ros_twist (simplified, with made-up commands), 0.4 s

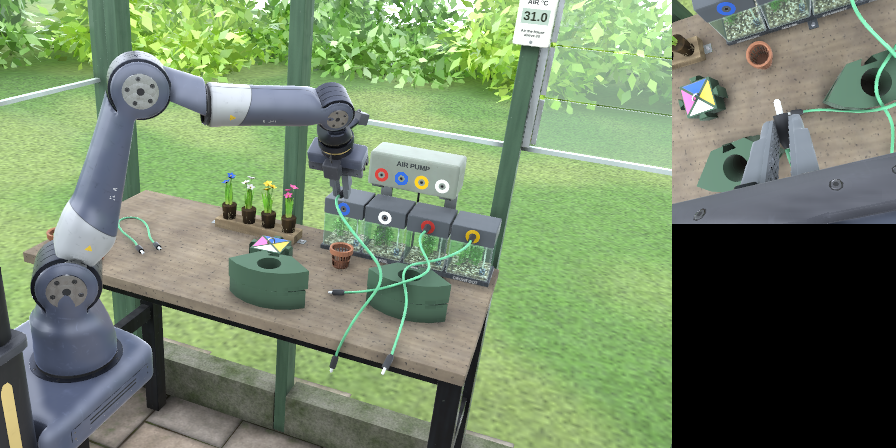R 462 -363 271, 46 2 -89, 2 -100 0, 12. Base. Camera -712 -759 746, 86 30 -41, 35 -93 7

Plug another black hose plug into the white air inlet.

twist: {linear: {x: 0.204, y: -0.051, z: -0.094}, angular: {x: -0.01, y: 0.00, z: -0.34}}
gripper: {position: 0.000}
cmd_vel: {linear: {x: 0.000, y: 0.000}, angular: {z: 0.000}}
